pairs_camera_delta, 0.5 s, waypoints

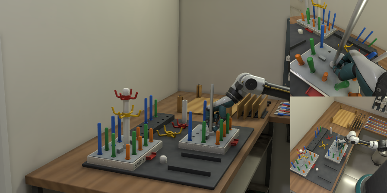R 265 129 1651, -11 99 -9, -96 -8 27, 0, tips 26 42 120, 18 48 119, 7 45 63, -10 43 56, -22 42 51. Base. Camera 541, 0 -98 -22

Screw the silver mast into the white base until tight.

position x=-2 y=-1 z=-3 rotation rx=-0.3 ry=+0.0 rz=+0.1 thumb thumb_x=-6 thumb_y=+3 thumb_z=+0 index index_x=+0 index_y=+2 index_z=+2 middle middle_x=+0 middle_y=+0 middle_z=+2 ring ring_x=+0 ring_y=-2 ring_z=+3 little little_x=+1 little_y=-1 little_z=+1 | base forward=+0 left=+0 turn_left=+0.0
